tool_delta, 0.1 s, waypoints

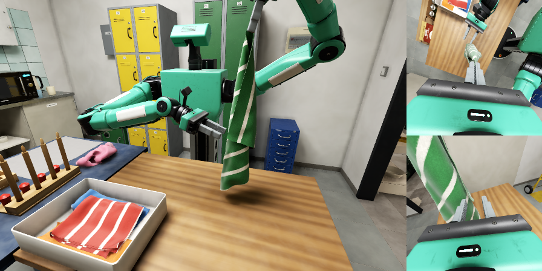R 53 226 581, 86 30 -42, -44 1 -90, 36. L 138 -77 616, -25 97 1, 7 0 100, 2. Base. Camera 516, 0 38 93, 100 0 0

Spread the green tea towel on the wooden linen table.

R500500507500500500500 L500500500500500500499 B500500500
